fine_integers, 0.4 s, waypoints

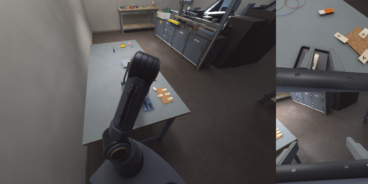R 322 -333 295, 91 25 -34, 27 -96 2, 110. L 523 374 63, 74 18 -64, 23 -97 0, 32. Camera 31 51 659, 52 43 -74, 64 -77 0
32240,-33256,29480,-24352,-3483,-17144,11000,52333,37351,6311,-27446,-3244,-12774,3162

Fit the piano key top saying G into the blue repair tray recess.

32309,-33324,29425,-24340,-3485,-17146,11000,56715,33133,6140,-24460,-8713,-11711,3162
